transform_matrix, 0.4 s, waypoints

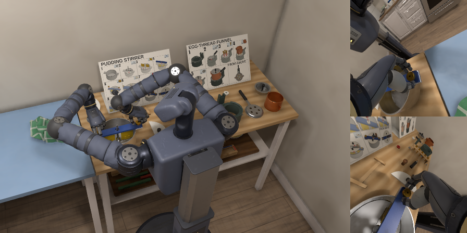R 443 35 119, 0 0 -100, 0 -100 0, 31, tips 16 24 124, 24 70 125, 6 70 125, -10 41 62, -21 39 57. L 461 261 119, -1 0 -100, 99 11 -1, 31, tips 15 -24 124, 24 -70 125, 6 -70 125, -9 -40 62, -21 -39 57. Base. Camera -761 517 1520, 60 -35 -72, -45 -89 6
right matrix: 1.000 0.003 0.003 0.443 0.003 -1.000 -0.001 0.035 0.003 0.001 -1.000 0.119; gripper: 0.031; thumb: 0.016 0.024 0.124; index: 0.024 0.070 0.125; middle: 0.006 0.070 0.125; ring: -0.010 0.041 0.062; little: -0.021 0.039 0.057
left matrix: -0.106 0.994 -0.006 0.461 0.994 0.106 -0.005 0.261 -0.004 -0.006 -1.000 0.119; gripper: 0.031; thumb: 0.015 -0.024 0.124; index: 0.024 -0.070 0.125; middle: 0.006 -0.070 0.125; ring: -0.009 -0.040 0.062; little: -0.021 -0.039 0.057
base: 0.000 0.000 0.000

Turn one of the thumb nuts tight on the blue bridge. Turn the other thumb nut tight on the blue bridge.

right matrix: 0.991 0.133 -0.001 0.443 0.133 -0.991 -0.002 0.034 -0.002 0.002 -1.000 0.119; index: 0.023 0.070 0.125; middle: 0.006 0.069 0.125; ring: -0.010 0.041 0.065; little: -0.021 0.039 0.059
left matrix: -0.235 0.972 0.002 0.461 0.972 0.235 -0.001 0.261 -0.002 0.002 -1.000 0.119; ring: -0.010 -0.040 0.065; little: -0.021 -0.039 0.059
